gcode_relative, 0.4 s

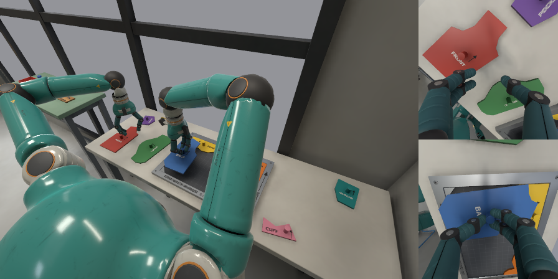R 420 91 74, 6 -1 -100, 100 1 6, 4, tips 0 -11 145, 12 11 147, -12 9 146. L 419 384 64, -3 0 -100, 80 -60 -2, 44, tips 0 31 146, 12 -30 147, -12 -30 146. Base. Camera 12 -284 597, 64 39 -66, 50 -86 -2

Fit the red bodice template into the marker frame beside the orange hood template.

T1 G91 G1 X-1.2 Y3.8 Z-19.3 A0.4 B0.1 C-1.4 S0.0
T1 M100 (thumb) 0.0 2.5 -0.5
T1 M100 (index) 0.0 -1.2 -0.2
T1 M100 (middle) 0.0 -1.8 -0.7
T2 G91 G1 X-20.4 Y49.9 Z-10.6 A1.0 B-0.4 C-5.8 S43.6
